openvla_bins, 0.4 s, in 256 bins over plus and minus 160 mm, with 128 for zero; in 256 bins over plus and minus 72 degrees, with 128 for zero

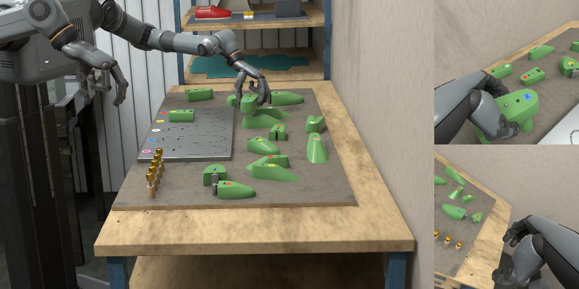R -251 -102 1396, 5 95 32, 98 2 -20, 55, tips 17 10 124, 27 82 125, 6 82 124, -13 41 66. L 108 -143 2067, -5 100 0, -96 -5 27, 47, tips 17 -15 123, 26 -77 125, 6 -79 124, -13 -42 57. Base. Camera 634, -4 -95 -32

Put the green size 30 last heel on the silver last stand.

128 128 128 128 128 128 146 128 128 128 128 128 128 128 128 128 128 128 128 65 149 75 131 177 146 85 128 128 128 128 128 128 128 128 128 128 128 128 128 128 128
